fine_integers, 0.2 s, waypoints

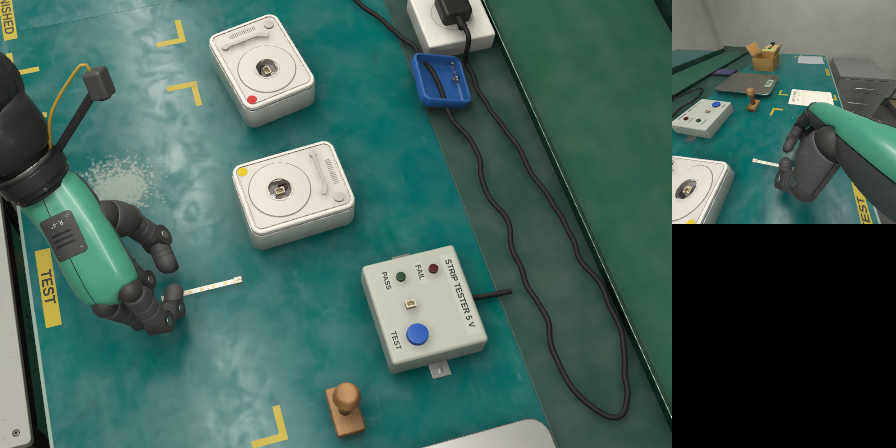R 517 -265 796, 50 2 -86, -7 -100 -6, 2, tips 24 42 133, 27 75 135, 9 54 93. Camera 549 -668 1656, 15 44 -89, 96 -27 3
51684,-26472,79575,-29927,1370,-8056,199,2400,4205,13316,2671,7472,13545,898,5416,9269

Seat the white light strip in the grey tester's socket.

52053,-26412,77282,-29914,1239,-8033,196,2389,4165,13310,2647,7518,13572,832,5394,9289
